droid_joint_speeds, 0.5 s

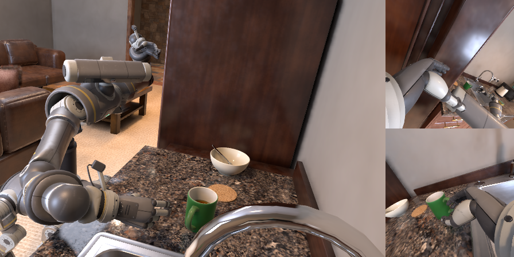R joints 81 64 4 57 111 -81 6, 714 -534 98, 21 87 -45, 98 -18 11, 29, tips 13 23 105, 18 64 106, 3 65 105, -8 27 73, -17 30 75. L joints 111 88 15 137 125 -67 112, 385 169 373, 16 -95 -26, -99 -15 -6, 81, tips 13 10 103, 18 -89 104, 3 -89 105, -11 -90 102, -24 -88 86. Torso joints 86. Camera 872 -1065 499, -17 92 -34, 97 22 13

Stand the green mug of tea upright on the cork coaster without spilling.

[0.45, -0.20, -0.23, -0.56, -0.16, 0.05, 0.13, 0.64, 0.000, 0.000, 0.000, 0.000, 0.000, 0.000, 0.000, 0.000, 0.000, 0.000, 0.000, 0.000, 0.000, 0.000, 0.000, 0.00, 0.00, 0.00, 0.00, 0.00, 0.00, 0.00, 0.00, 0.000, 0.000, 0.000, 0.000, 0.000, 0.000, 0.000, 0.000, 0.000, 0.000, 0.000, 0.000, 0.000, 0.000, 0.000, 0.000]
